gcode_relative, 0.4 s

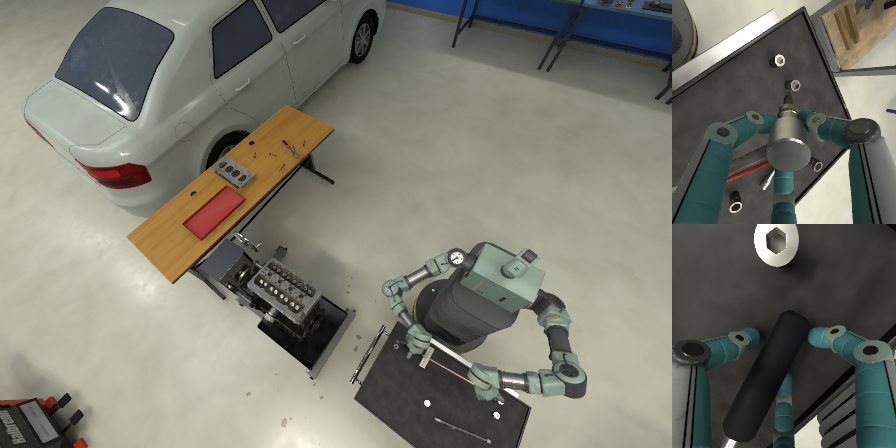R 494 -178 846, 9 0 -100, -100 0 -9, 53, tips 0 -35 146, 30 17 146, -30 17 146. L 505 167 1034, 1 49 -87, 1 87 49, 15, tips 0 22 145, 12 -7 145, -9 -5 145. Base. Camera 783 -302 2515, -36 -35 -87, -58 81 -9

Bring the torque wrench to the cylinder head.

T1 G91 G1 X0.0 Y0.0 Z0.0 A0.0 B0.0 C0.0 S25.9
T1 M100 (thumb) 0.0 14.8 0.1
T1 M100 (index) -12.1 -7.5 -0.2
T1 M100 (middle) 13.9 -8.3 -0.2
T2 G91 G1 X0.0 Y0.0 Z0.0 A0.0 B0.0 C0.0 S0.0
